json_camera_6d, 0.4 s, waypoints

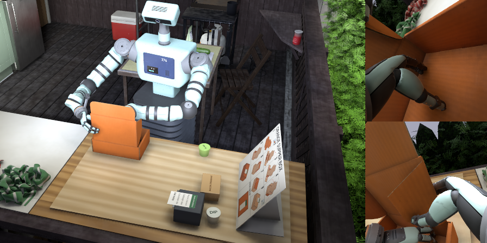R -404 29 1894, 88 46 6, -23 54 -81, 40, tips 12 8 104, 18 59 106, 3 61 106. L -351 125 1998, -4 84 55, 79 -31 53, 75, tips 13 4 105, 17 -83 105, 3 -83 105. Base. Camera 1263, 4 -83 -56
{"right": {"position": [-0.404, 0.029, 1.894], "rotation": [0.409, -0.705, -0.580, -0.227, 0.537, -0.813], "gripper": 0.040, "thumb": [0.012, 0.008, 0.104], "index": [0.018, 0.059, 0.106], "middle": [0.003, 0.061, 0.106]}, "left": {"position": [-0.351, 0.125, 1.998], "rotation": [-0.609, -0.455, 0.650, 0.792, -0.308, 0.528], "gripper": 0.075, "thumb": [0.013, 0.004, 0.105], "index": [0.017, -0.083, 0.105], "middle": [0.003, -0.083, 0.105]}, "base": [0.000, 0.000, 0.000]}

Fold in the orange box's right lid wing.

{"right": {"position": [-0.402, 0.032, 1.890], "rotation": [0.408, -0.704, -0.581, -0.228, 0.538, -0.812], "gripper": 0.023, "thumb": [0.013, 0.020, 0.103], "index": [0.018, 0.054, 0.104], "middle": [0.003, 0.056, 0.105]}, "left": {"position": [-0.350, 0.134, 2.004], "rotation": [-0.608, -0.461, 0.646, 0.793, -0.316, 0.520], "gripper": 0.076, "thumb": [0.012, 0.003, 0.104], "index": [0.017, -0.083, 0.105], "middle": [0.005, -0.088, 0.106]}, "base": [0.000, 0.000, 0.000]}
